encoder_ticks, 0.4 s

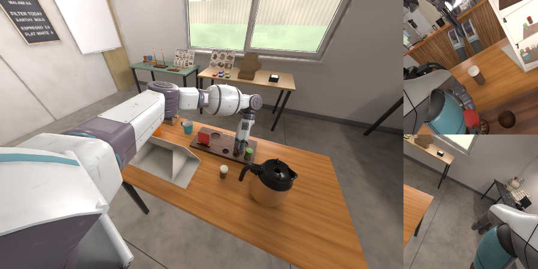R joints 22 76 48 116 84 -103 16, 482 -578 1299, 0 0 -100, 100 0 0, 119, tips 21 -14 152, 30 130 154, 6 130 155. L joints 103 37 -94 71 116 -98 -122, 716 229 888, 0 1 -100, 91 41 0, 31, tips 22 -30 153, 30 -82 155, 6 -82 154. Torso joints 478. Base. Head 39 41. Camera 181 53 1448, 58 48 -66, 64 -77 0
2299,2909,2592,3369,3000,881,2227,119,21,-14,152,30,130,154,6,130,155,3218,2470,976,2857,3373,937,655,31,22,-30,153,30,-82,155,6,-82,154,478,0,0,2048,2497,2519

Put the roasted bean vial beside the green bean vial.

2299,2909,2592,3369,3000,881,2227,119,21,-14,152,30,130,154,6,130,155,3217,2470,976,2857,3372,938,655,35,22,-28,153,30,-83,154,5,-83,154,478,0,0,2048,2496,2519
